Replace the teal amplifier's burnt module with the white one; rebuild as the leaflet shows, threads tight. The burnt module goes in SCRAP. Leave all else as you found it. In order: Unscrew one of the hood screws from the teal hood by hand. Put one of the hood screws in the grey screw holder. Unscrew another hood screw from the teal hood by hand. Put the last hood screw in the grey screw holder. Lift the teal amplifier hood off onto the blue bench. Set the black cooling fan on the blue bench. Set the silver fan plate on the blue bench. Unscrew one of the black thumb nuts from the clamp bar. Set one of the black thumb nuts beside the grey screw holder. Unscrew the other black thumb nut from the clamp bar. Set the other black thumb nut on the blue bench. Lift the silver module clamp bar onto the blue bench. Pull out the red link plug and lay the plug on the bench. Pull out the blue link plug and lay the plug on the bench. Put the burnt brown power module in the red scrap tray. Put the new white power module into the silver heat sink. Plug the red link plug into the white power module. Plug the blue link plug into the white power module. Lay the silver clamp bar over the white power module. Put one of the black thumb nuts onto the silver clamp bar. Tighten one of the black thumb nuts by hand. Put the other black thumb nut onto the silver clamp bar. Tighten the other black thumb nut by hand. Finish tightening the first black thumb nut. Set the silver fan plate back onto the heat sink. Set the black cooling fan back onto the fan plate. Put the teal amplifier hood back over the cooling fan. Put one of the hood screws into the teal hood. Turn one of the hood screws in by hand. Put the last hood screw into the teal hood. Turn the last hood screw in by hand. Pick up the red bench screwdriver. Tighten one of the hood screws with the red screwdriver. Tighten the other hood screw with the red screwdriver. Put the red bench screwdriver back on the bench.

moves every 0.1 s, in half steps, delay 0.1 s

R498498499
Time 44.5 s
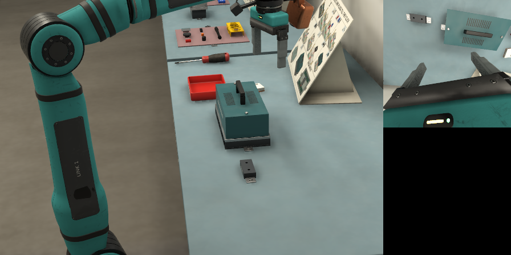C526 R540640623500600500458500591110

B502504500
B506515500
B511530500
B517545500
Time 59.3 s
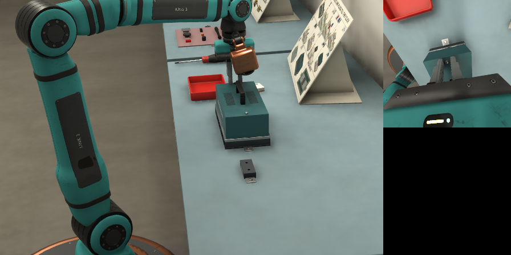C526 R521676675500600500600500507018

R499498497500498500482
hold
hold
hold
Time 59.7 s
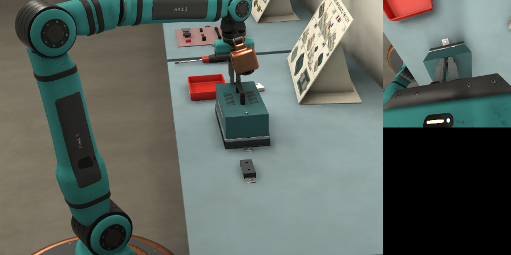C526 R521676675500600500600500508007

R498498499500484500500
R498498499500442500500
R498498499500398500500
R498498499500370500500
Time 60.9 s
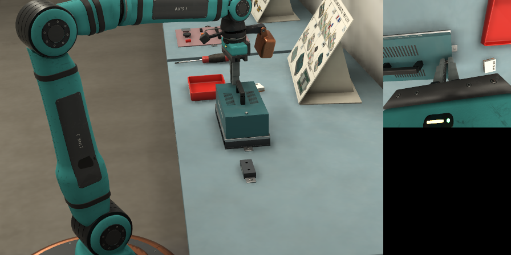C526 R521676675500600499468501595007

R500498500502362501500
R500498500502362501500
R499498502502362501500
R499498502502362501500
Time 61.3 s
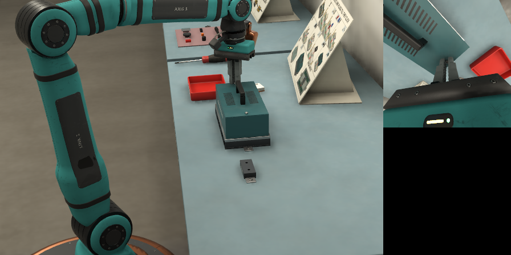C526 R521676675500600499408500540007

R499498502502362501500
R499498502502362501500
R499498502501362503500
R497498501499364502500
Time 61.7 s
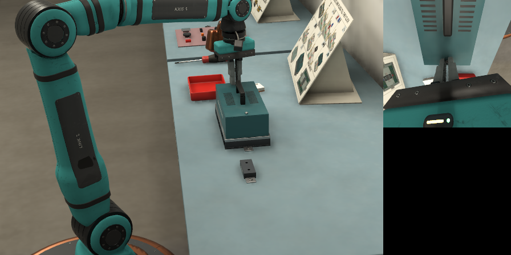C526 R521676675500600500408500460007

R497498501499364502500
R497498501500364500500
R497498501500362500500
R497498501499362502500
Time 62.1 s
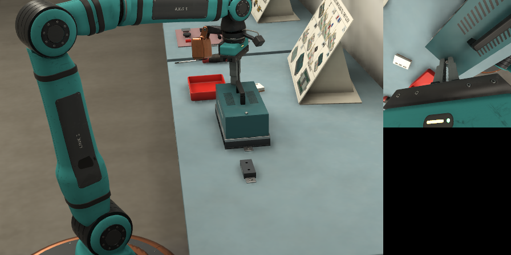C526 R521676675500600499467500406007

R497498501499378502500
R497498501499422502500
R497498501500464500500
hold
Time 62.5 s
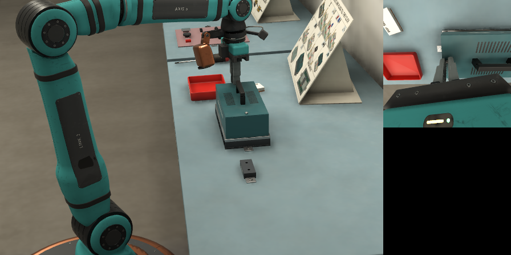C526 R521676675500600499530499405007

hold
hold
R498498499500502500510
hold
hold
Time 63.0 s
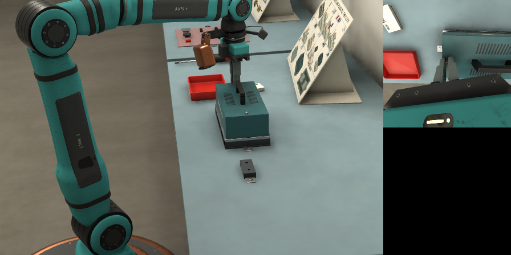C526 R521676675500600499532499405009

hold
R496498498500518500500
R496498498500560500500
R498498499501602498500
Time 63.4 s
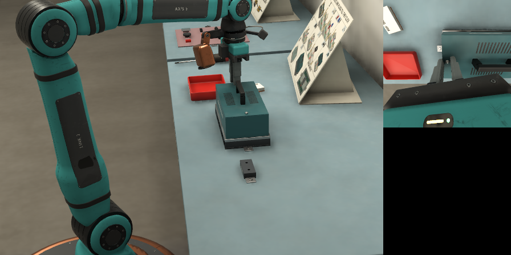C526 R521676675500600499527499404017

R498498499501628498500
R498498499501636498500
R498498499502638501500
R498498499503638499500
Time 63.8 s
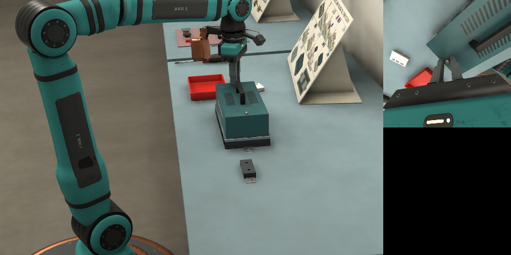C526 R521676675500600499455499411017

R498498499501638498500
R498498499501638498500
R498498499500638500500
R498498499500638500500
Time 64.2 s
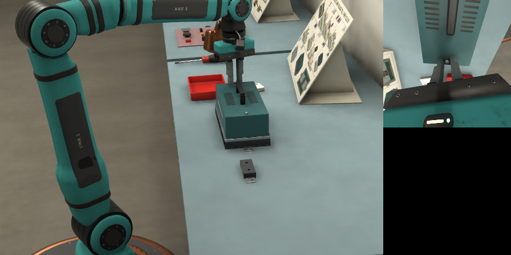C526 R521676675500600499404500473017

R498498499501638498500
R498498499501638498500
R499498497501638498500
R499498497501638498500
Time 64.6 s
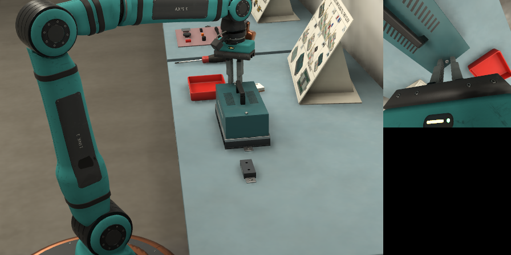C526 R521676675500600500415500553017

R498498499501638498500
R498498499501636498500
R498498499500636500500
R498498499500636500500
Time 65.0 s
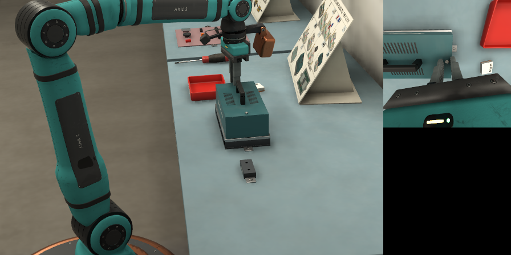C526 R521676675500600500481500598017

R498498499498638499500
R498496499498638499500
R498498499498638499500
R498498499500638500500
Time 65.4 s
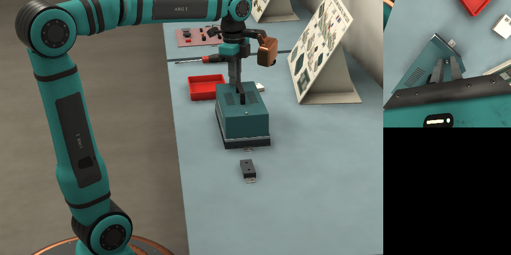C526 R521676675500600500559500581017

R498498499500638500500
R498498499500620500500
R500498500500578500500
hold
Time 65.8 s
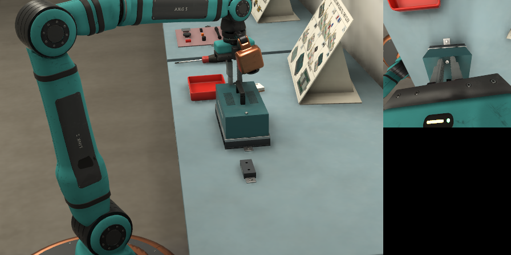C526 R521676675500600500599500516017

hold
hold
R496498498500500500483
hold
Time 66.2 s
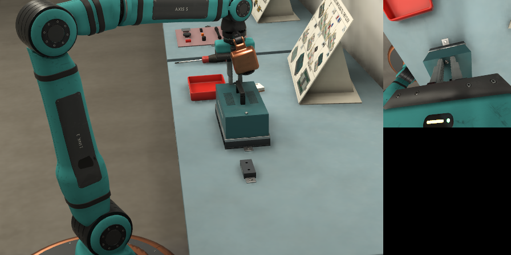C526 R521676675500600500600500508017

hold
hold
R498498499500496500500
R498498499500462500500
R498496499500418500500
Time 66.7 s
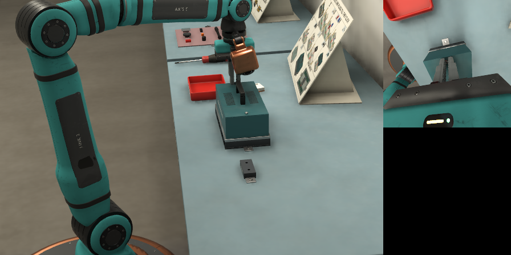C526 R521676675500600500600500509008

R498496499500380500500
R498496499500366500500
R498496499500364500500
R500496500500362500500
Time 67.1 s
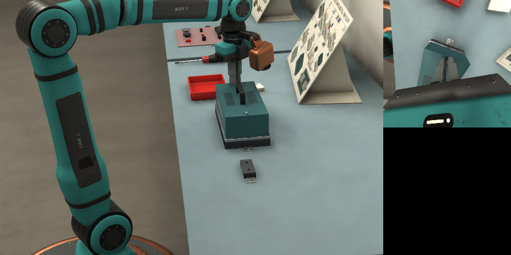C526 R521676675499600499572501569008

R500496500502362501500
R500498500502362501500
R500498500502362501500
R500496500503362499500
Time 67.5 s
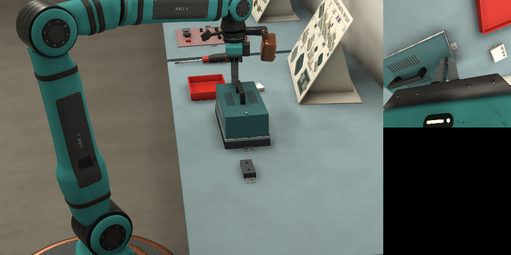C526 R521676675499600499498501600008

R500498500503362499500
R500498500502364501500
R500498500502364501500
R499498502502362501500
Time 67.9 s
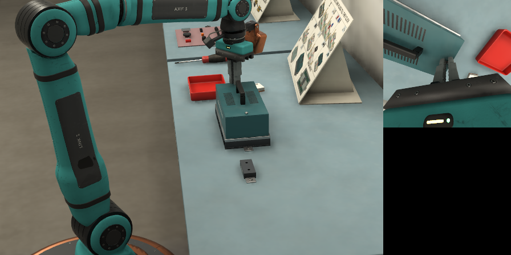C526 R521676675500600499425501566008

R499498502502362501500
R499498502502362501500
R499498502501362503500
R499498502501362503500
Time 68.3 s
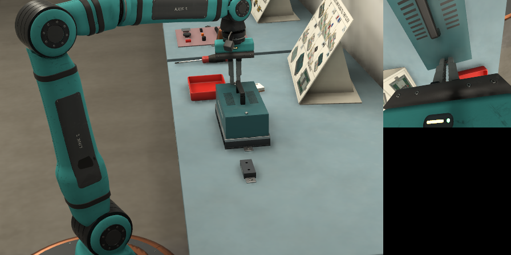C526 R521676675500600499400500490008

R499498502499362502500
R497498501500364500500
R497498501500362500500
R497498501502362501500
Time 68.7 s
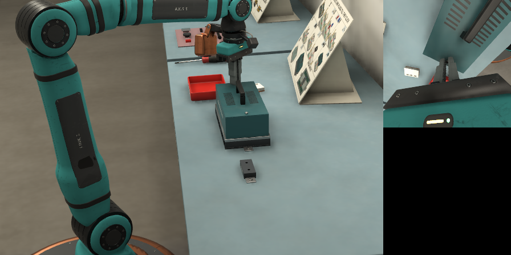C526 R521676675500600499440500420008

R497498501499362502500
R497498501499366502500
R497498501499400502500
R497498501499444502500
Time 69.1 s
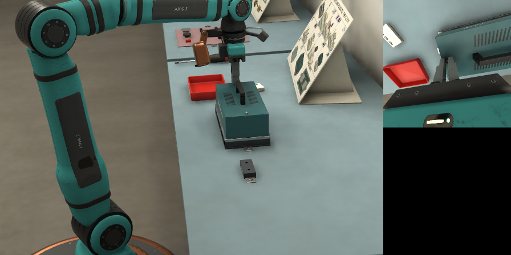C526 R521676675500600500517500401008

hold
hold
hold
R498498499500502500510
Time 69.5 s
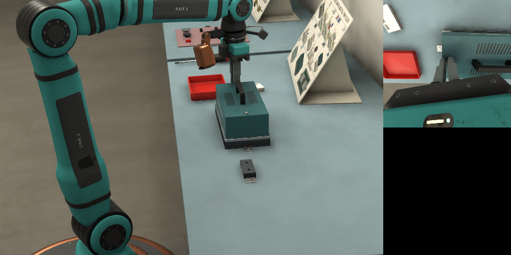C526 R521676675500600499532499405008

hold
hold
hold
R498498499501518498500
R498498499501560498500
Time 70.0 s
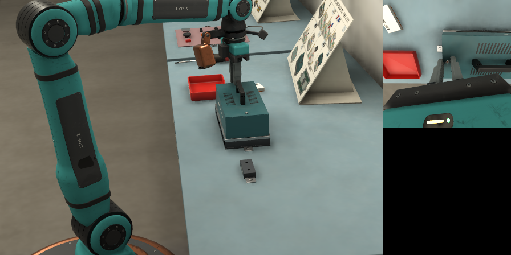C526 R521676675500600499531499405018

R498496499501602498500
R498498499500628500500
R498498499500636500500
R498498499501638498500
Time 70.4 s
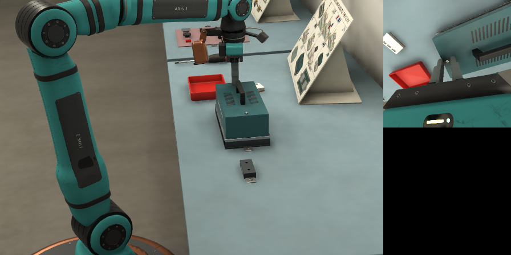C526 R521676675500600499484499401018

R498498499501638498500
R498498499501638498500
R498498499503638499500
R498498499501638498500
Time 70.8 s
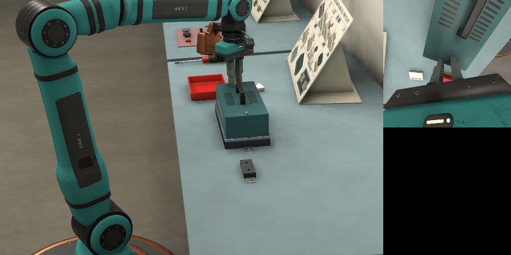C526 R521676675500600499417499445018

R497496497501638498500
R498498499501638498500
R498498499501638498500
R498498499501636498500
